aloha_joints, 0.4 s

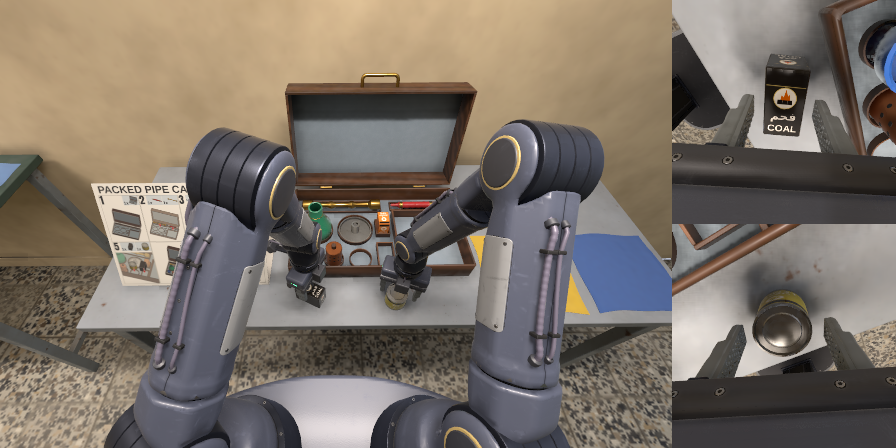R joints -13 49 -14 115 -28 21 50, 407 -167 59, 0 0 -100, -34 -94 0, 75. L joints -38 58 -28 108 11 26 76, 417 70 68, -1 0 -100, 90 -43 -1, 56. Torso joints 593. Base. Head 0 52. Camera 49 -1 800, 62 0 -79, 0 -100 0
[-0.665, 1.007, -0.481, 1.885, 0.184, 0.448, 1.324, 0.51, -0.229, 0.848, -0.240, 2.002, -0.488, 0.367, 0.874, 0.68, 0.593, 0.000, 0.000, 0.000, 0.000, 0.901]

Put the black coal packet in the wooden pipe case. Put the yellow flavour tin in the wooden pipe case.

[-0.639, 1.058, -0.461, 1.879, 0.192, 0.391, 1.312, 0.51, -0.229, 0.907, -0.255, 1.990, -0.493, 0.316, 0.886, 0.68, 0.593, 0.000, 0.000, 0.000, 0.000, 0.901]
